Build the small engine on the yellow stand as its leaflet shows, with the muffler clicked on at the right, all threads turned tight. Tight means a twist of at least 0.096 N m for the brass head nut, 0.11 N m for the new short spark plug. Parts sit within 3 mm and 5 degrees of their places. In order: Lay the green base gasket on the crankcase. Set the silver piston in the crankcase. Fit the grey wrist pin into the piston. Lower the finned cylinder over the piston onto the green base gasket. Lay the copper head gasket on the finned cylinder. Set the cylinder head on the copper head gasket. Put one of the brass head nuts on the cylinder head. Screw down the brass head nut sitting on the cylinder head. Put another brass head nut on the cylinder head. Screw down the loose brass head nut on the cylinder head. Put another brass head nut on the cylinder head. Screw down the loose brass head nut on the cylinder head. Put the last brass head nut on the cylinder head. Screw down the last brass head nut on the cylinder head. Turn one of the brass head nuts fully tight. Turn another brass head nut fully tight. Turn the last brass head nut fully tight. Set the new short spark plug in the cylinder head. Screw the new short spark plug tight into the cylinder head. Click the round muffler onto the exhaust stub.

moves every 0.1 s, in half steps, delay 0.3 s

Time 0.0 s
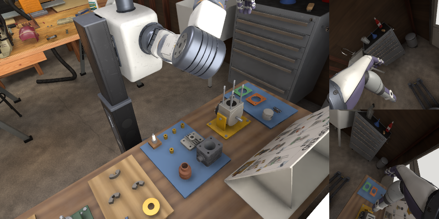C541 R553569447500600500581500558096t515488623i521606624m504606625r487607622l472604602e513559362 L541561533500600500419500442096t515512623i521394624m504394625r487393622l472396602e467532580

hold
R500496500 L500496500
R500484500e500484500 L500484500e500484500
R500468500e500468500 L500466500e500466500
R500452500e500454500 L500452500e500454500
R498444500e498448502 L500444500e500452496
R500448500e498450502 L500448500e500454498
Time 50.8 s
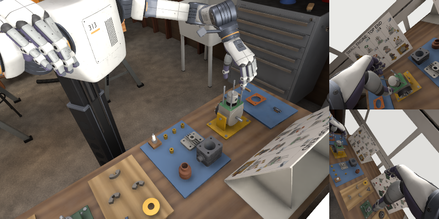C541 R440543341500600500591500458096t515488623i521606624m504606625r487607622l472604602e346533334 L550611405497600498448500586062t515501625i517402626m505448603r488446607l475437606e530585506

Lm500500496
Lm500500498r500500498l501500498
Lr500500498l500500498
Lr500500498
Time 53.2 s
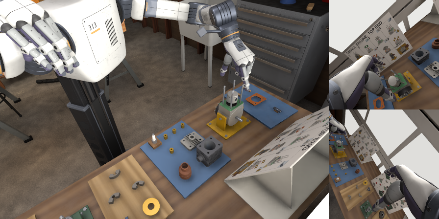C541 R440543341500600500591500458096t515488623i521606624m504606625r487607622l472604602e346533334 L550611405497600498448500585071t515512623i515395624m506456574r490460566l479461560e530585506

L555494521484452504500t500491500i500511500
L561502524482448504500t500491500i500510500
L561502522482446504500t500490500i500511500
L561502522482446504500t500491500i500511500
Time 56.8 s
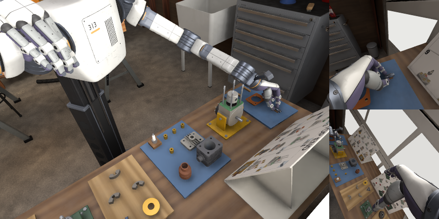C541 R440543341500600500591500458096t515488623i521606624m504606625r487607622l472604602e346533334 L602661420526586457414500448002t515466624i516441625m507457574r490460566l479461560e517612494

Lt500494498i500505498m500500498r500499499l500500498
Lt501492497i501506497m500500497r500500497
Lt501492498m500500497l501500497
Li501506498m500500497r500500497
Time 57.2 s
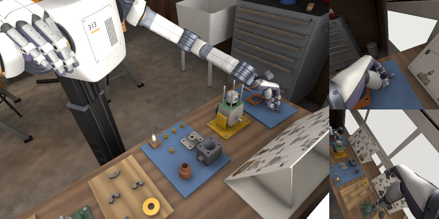C541 R440543341500600500591500458096t515488623i521606624m504606625r487607622l472604602e346533334 L602661421526586457414500448000t515465624i516443625m507457573r490460565l478461559e517612494

Lm500500497r500500497l501499498
Lm500500497r500500497l500500498
Lm500500497r500500497l500500498
hold
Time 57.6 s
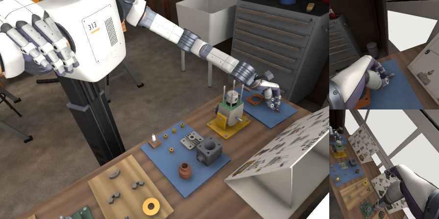C541 R440543341500600500591500458096t515488623i521606624m504606625r487607622l472604602e346533334 L602661420526586457414500448000t515464624i516443625m507456569r490460561l479460556e517612494

L502498500m500500497r500499498l500499498
L502492500
L500480500
L498468504t500493498m500499499r499499499l500499499
L489452524
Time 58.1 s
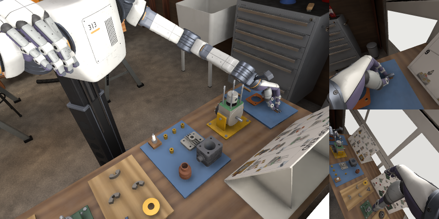C541 R440543341500600500591500458096t515488623i521606624m504606625r487607622l472604602e346533334 L602660420526587457414500448000t515464624i516442625m507456565r490459558l479460553e518612494

L477438545e506484566
L455434555
L433440548
L411454524500498502500
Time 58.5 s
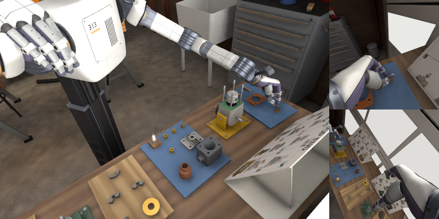C541 R440543341500600500591500458096t515488623i521606624m504606625r487607622l472604602e346533334 L601653423526586457415500448000t515464624i516442625m507455565r490459558l478459552e518610502

L400460503500496502500e487506534
L394468489e490508518
L392470489502496500500e490512510
L392470489500496500500e490514500
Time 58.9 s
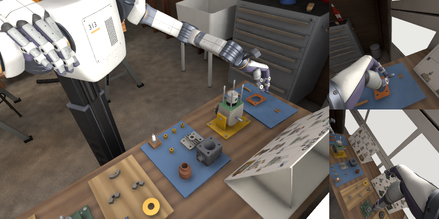C541 R440543342500600500591500458096t515488623i521606624m504606625r487607622l472604602e346533334 L583640431527586457415500447000t515464624i516442625m507455565r490459558l478459552e516610514

L390470489500496500500e490516490
L390470487500496502500e490518482
L392470485500496502500e493520472
L409474478e495518460
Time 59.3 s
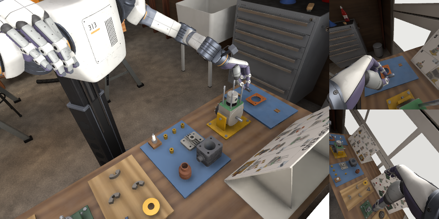C541 R440543342500600500591500458096t515488623i521606624m504606625r487607622l472604602e346533334 L562634429529586458417501444000t515464624i516442625m507455565r490459558l478459552e514612515

L425480470500498500500e509502452
L449486463500498500500e537464455
L487498456500498502500e539456459
L513504460e525472465
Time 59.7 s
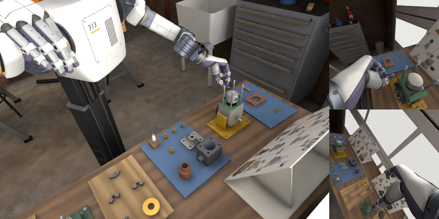C541 R440543341500600500591500458096t515488623i521606624m504606625r487607622l472604602e346533334 L543628425529586459418500443000t515464624i516442625m507455565r490459558l478459552e513615508

L511506478
L502502494
Lt502493498r500499500
hold
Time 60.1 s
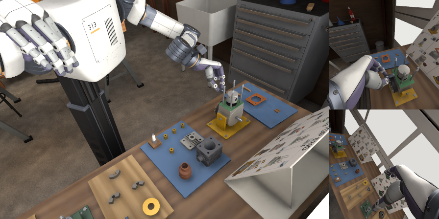C541 R440543341500600500591500458096t515488623i521606624m504606625r487607622l472604602e346533334 L542628418529587459419500442000t515464624i516442625m507455565r490459558l478459552e519609501

L500500500498500498500
L502500498496500496500
L502502498494498494500
L502502498492498494500
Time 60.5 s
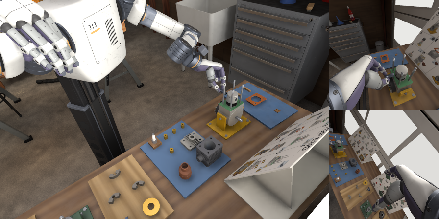C541 R440543342500600500591500458096t515488623i521606624m504606625r487607622l472604602e346533334 L542628418529586459419500442000t515464624i516442625m507455565r490458558l478459552e519609501

L502502498492498494500
L504500496492500494500
L504500494494500496500
L506500490
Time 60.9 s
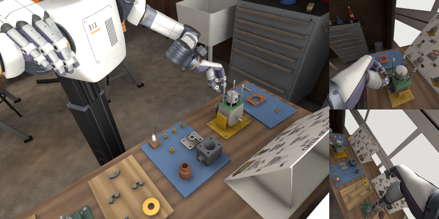C541 R440543341500600500591500458096t515488623i521606624m504606625r487607622l472604602e346533334 L542628417533583455419500441000t515464624i516442625m507455565r490458558l478459552e518610502

L506500490
hold
Lt499498499
Lt499502502i500498502m499501509r500502507l501502507
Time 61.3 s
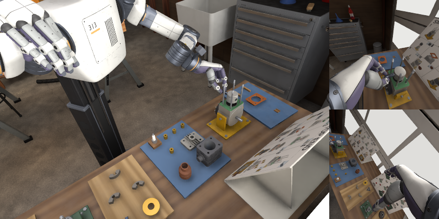C541 R440543342500600500591500458096t515488623i521606624m504606625r487607622l472604602e346533334 L543628416535581453419500441000t516461623i516445624m507455565r490458558l478459552e518611502

Lt499500502i500500502m499501510r500502509
Lt500499501i500502501r500501507
hold
Lt500493498i501507498m500500499r500500499l500500499
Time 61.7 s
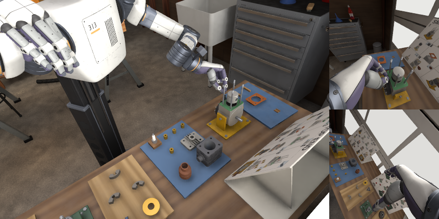C541 R440543341500600500591500458096t515488623i521606624m504606625r487607622l472604602e346533334 L544628416535581453419500441000t515460624i517445625m506456570r490459562l479460556e518611502

Li501507498m500500498r500500498
L500500498504500502500t500500499i500500499r500500499
L502500498508500506500t500511500i499489500m500500501r500500501l500500501
L502498496514500510500t500516500i498484500
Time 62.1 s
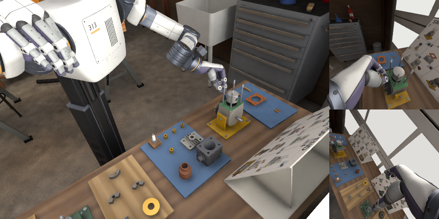C541 R440543341500600500591500458096t515488623i521606624m504606625r487607622l472604602e346533334 L544628416535581453419500441000t515459624i517448626m506456573r490460565l479461558e518611502

L504498494518500512500t500514500i499485500
L502498490522502515500t500508500e521468467
L504500490524502517500e543428471
L504500492526502519500e549408469
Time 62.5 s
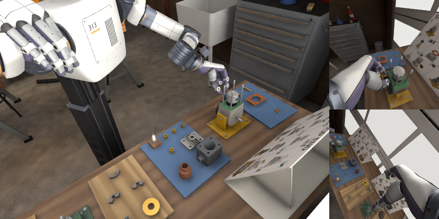C541 R440543342500600500591500458096t515488623i521606624m504606625r487607622l472604602e346533334 L544628415530587460419500441012t515473624i515434626m506456574r490460566l478461559e519610498

L506500496526500519500e539416469
L504498494522500517500e525438469
L504498494518500512500e517454474
L502500496514500510500e511468480
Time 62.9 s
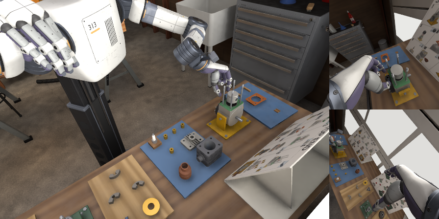C541 R440543341500600500591500458096t515488623i521606624m504606625r487607622l472604602e346533334 L544629414517596478419501442017t515476624i516431625m506456574r490460566l478461559e527594492

L502500498510500506500
hold
hold
L498502500496502498500e504490508
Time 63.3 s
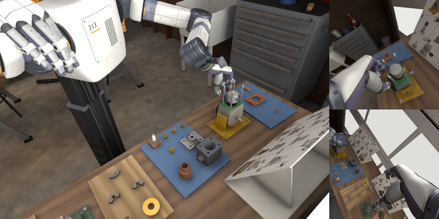C541 R440543341500600500591500458096t515488623i521606624m504606625r487607622l472604602e346533334 L545629414511598486419501442017t515476624i516431625m506456574r490460566l478461559e530587487

L498504502492502496500e504490512
L498504502490500496500e504490514
L500506502490500496500
L500506502490500494500e502494512
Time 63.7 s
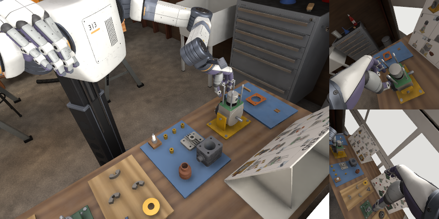C541 R440543341500600500591500458096t515488623i521606624m504606625r487607622l472604602e346533334 L544629414512598484418501442017t515476624i516431625m506456574r490460566l478461559e530586488

L498508502492500494500
L500510502492500494500
L498516502492502496500
L500518502492500496500
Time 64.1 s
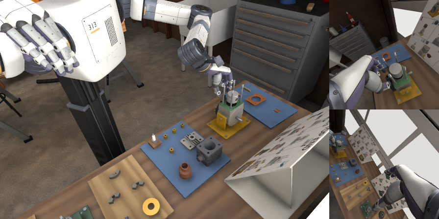C541 R440543341500600500591500458096t515488623i521606624m504606625r487607622l472604602e346533334 L544630414516596477418500442017t515476624i516431625m506456574r490460566l478461559e530585491

L500516502494500496500
L500510500
hold
hold
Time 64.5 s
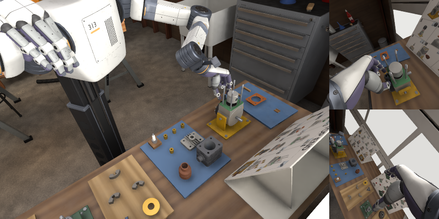C541 R440543342500600500591500458096t515488623i521606624m504606625r487607622l472604602e346533334 L544634414519594472418500443017t515476624i516431625m506456574r490460566l478461559e530587493

hold
L500500498t500495500i499505500
L500500498500498498500
Li500505500
Lt501495499i501504499
Lt500501500i500501500
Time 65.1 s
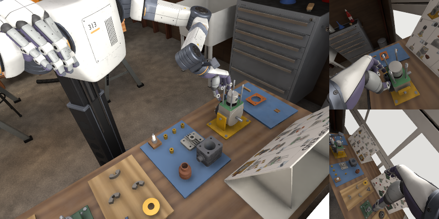C541 R440543342500600500591500458096t515488623i521606624m504606625r487607622l472604602e346533334 L544634414520594472418500442012t515472624i515434626m506456574r490460566l478461559e530588493

Lt500497499i500504499
Lt500498500i500503500
Li500504500
Lt500498501i500503501
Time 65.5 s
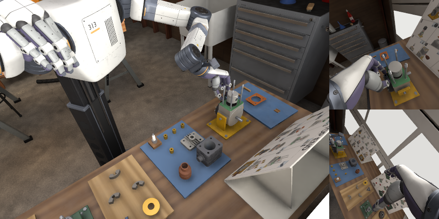C541 R440543341500600500591500458096t515488623i521606624m504606625r487607622l472604602e346533334 L544634414520594472419501442007t515469624i515438625m506456574r490460566l478461559e530588493

Lt499497501i500504501
Lt500496500i501505500
Lt500495500i501502500
Lt500496499i501506498
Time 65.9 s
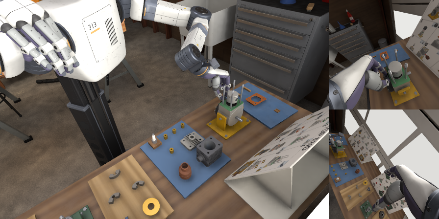C541 R440543341500600500591500458096t515488623i521606624m504606625r487607622l472604602e346533334 L544634414520594472419501442003t515466625i516441626m506456574r490460566l478461559e530588493

Lt501492497i502510496m500500497r500500497l501500498
Lt501491497i502511496
Lt501490497i501510497m500500497r500500497l501499497
Lm500500497r500500497
